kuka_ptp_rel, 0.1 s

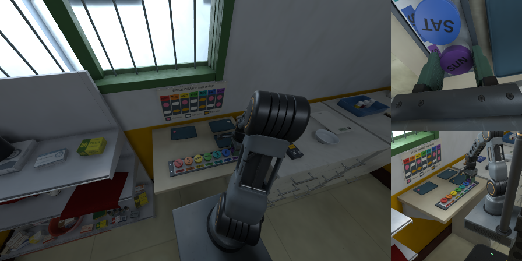R joints 34 18 125 1 38 -111, 362 -202 39, 0 1 -100, 97 -23 0, 45. Torso joints 480. Base. Camera 16 142 649, 66 -21 -72, -30 -95 0

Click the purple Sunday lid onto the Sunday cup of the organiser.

PTP_REL {A1 0.00, A2 0.04, A3 0.06, A4 0.00, A5 -0.14, A6 0.00}
GRIP(60.7)
